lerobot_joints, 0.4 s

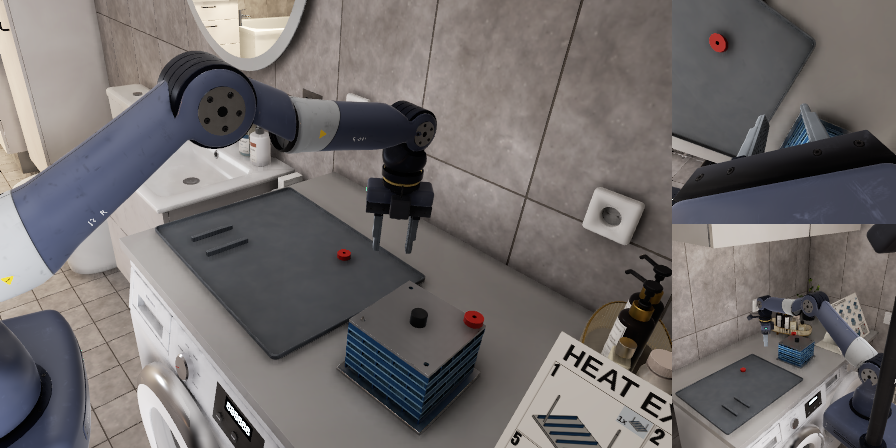R joints -5 66 33 0 81 127, 705 59 132, -1 -1 -100, 85 -52 0, 48. Torso joints 588. Base. Camera 239 -547 618, 42 75 -51, 88 -47 5
{"j1.pos": -5.3, "j2.pos": 66.0, "j3.pos": 33.0, "j4.pos": -0.3, "j5.pos": 81.4, "j6.pos": 126.8, "grip.pos": 43, "t1.pos": 587.8, "forward.pos": 0.0, "left.pos": 0.0, "turn_left.pos": 0.0}

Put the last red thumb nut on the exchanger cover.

{"j1.pos": -13.0, "j2.pos": 70.1, "j3.pos": 30.4, "j4.pos": -0.1, "j5.pos": 79.8, "j6.pos": 122.7, "grip.pos": 43, "t1.pos": 587.8, "forward.pos": 0.0, "left.pos": 0.0, "turn_left.pos": 0.0}
